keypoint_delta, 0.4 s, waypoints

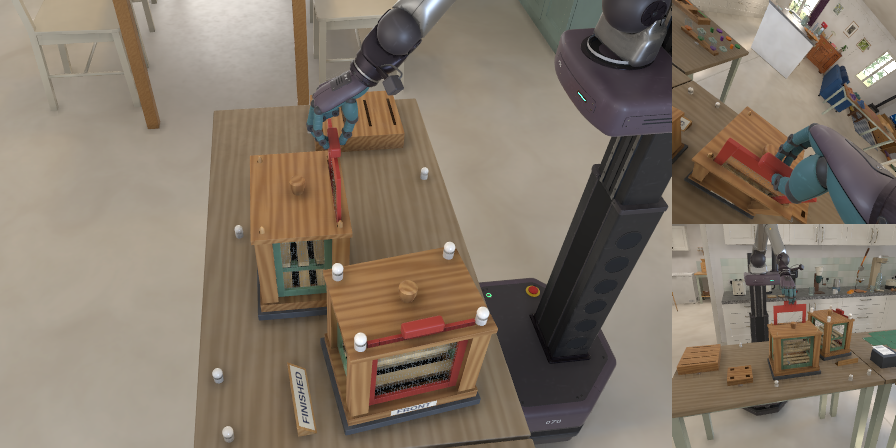R -5 717 919, -1 100 0, -99 -1 -13, 15, tips 15 31 124, 24 62 125, 6 61 125, -10 43 56, -22 42 51. Base. Camera 1915, 0 72 70, 100 0 0

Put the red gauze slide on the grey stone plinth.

R501582499484500499514501502t501513496i500495498m499493496r500500501l500500500 B500500500
